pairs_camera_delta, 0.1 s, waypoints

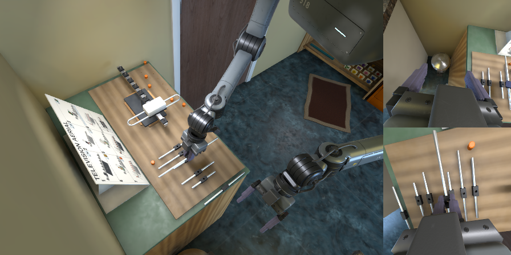R -10 112 982, -20 63 75, -60 -68 41, 15. L 186 261 744, -56 71 43, -57 -70 43, 94. Base. Camera 967, 4 -54 -84

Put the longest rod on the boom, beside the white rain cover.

R: position x=-34 y=-60 z=-8 rotation rx=+0.8 ry=+0.4 rz=-0.3 grip=-15 | L: position x=+0 y=+0 z=+0 rotation rx=+0.4 ry=+0.4 rz=+0.0 | base forward=+0 left=+0 turn_left=+0.0
